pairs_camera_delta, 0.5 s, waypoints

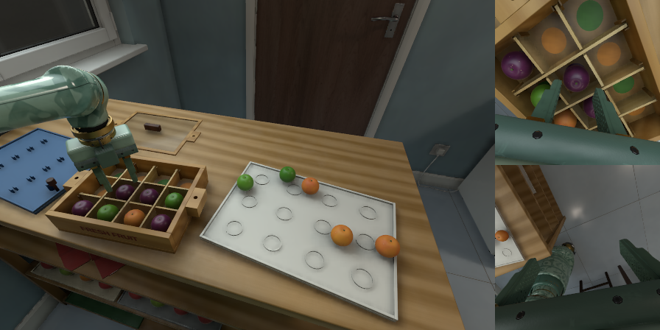R 530 33 194, 0 75 66, 90 29 -33, 110. L -284 36 539, 0 75 66, 84 -37 41, 44. Base. Head 26 41. Camera 456, 0 -75 -66

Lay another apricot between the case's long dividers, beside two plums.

R: position x=+0 y=+0 z=+0 | L: position x=+97 y=-7 z=-34 grip=+10 | base forward=+0 left=+0 turn_left=+0.0
